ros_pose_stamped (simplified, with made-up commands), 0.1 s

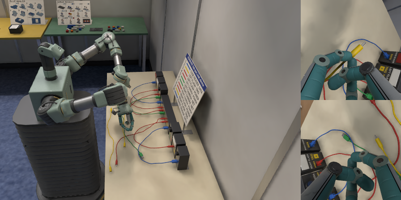R 452 -185 125, 21 -64 -74, -25 70 -68, 14, tips 0 28 101, 7 5 144, -6 6 146. L 452 283 124, 16 65 -74, 19 71 67, 13, tips 0 -28 103, 7 -2 144, -7 -1 144. Base. Camera 400 -1223 1127, 13 79 -60, 99 -13 4
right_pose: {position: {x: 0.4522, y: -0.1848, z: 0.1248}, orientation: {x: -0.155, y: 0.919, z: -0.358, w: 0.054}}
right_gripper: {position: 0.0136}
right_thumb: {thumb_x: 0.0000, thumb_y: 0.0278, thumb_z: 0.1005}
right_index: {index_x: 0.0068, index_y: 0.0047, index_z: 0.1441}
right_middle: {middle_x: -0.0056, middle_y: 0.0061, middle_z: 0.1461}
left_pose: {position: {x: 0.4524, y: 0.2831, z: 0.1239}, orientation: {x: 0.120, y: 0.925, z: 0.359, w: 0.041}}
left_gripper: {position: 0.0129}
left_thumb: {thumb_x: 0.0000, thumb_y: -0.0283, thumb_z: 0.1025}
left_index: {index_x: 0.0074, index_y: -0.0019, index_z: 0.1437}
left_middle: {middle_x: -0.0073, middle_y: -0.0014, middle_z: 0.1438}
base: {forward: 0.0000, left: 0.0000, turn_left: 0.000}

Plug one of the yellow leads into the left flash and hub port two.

right_pose: {position: {x: 0.4522, y: -0.1840, z: 0.1249}, orientation: {x: -0.155, y: 0.919, z: -0.358, w: 0.054}}
right_gripper: {position: 0.0096}
right_thumb: {thumb_x: 0.0000, thumb_y: 0.0274, thumb_z: 0.1003}
right_index: {index_x: 0.0034, index_y: 0.0045, index_z: 0.1426}
right_middle: {middle_x: -0.0019, middle_y: 0.0053, middle_z: 0.1444}
left_pose: {position: {x: 0.4524, y: 0.2839, z: 0.1237}, orientation: {x: 0.120, y: 0.925, z: 0.359, w: 0.041}}
left_gripper: {position: 0.0000}
left_thumb: {thumb_x: 0.0000, thumb_y: -0.0282, thumb_z: 0.1022}
left_index: {index_x: -0.0028, index_y: 0.0001, index_z: 0.1381}
left_middle: {middle_x: 0.0028, middle_y: -0.0004, middle_z: 0.1386}
base: {forward: 0.0000, left: 0.0481, turn_left: 0.000}
